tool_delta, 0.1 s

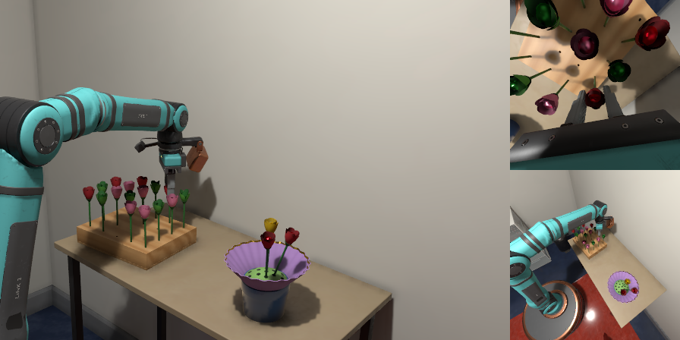R -218 581 1491, 0 100 0, -31 0 95, 30. Base. Camera 735, 2 32 95, 100 -6 0

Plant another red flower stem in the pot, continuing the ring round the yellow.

R499500486500500500497 B500500500
